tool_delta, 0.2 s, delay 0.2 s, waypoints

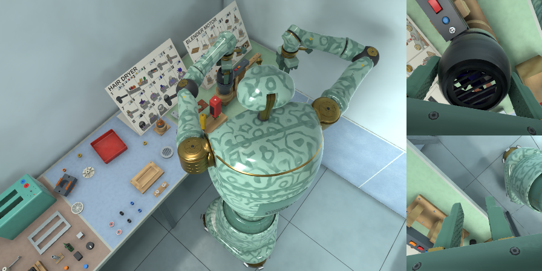R 328 983 896, 0 100 0, 32 0 -95, 30. L 69 1053 961, -1 100 0, 6 0 -100, 87. Base. Camera 2029, -3 86 50, 100 4 0

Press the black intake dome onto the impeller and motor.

R499500500500499499500 L500500513501500498498 B500500500
